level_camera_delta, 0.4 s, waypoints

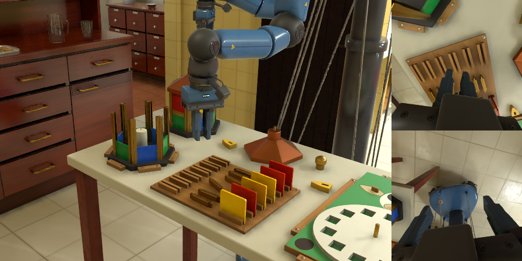R 40 321 1689, 0 100 0, 31 0 95, 94. L 20 423 1014, 0 100 0, 94 0 34, 17. Base. Camera 526, 0 38 93, 100 -1 0

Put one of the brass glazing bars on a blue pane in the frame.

R500500500 L581569429500451500500 B500500500
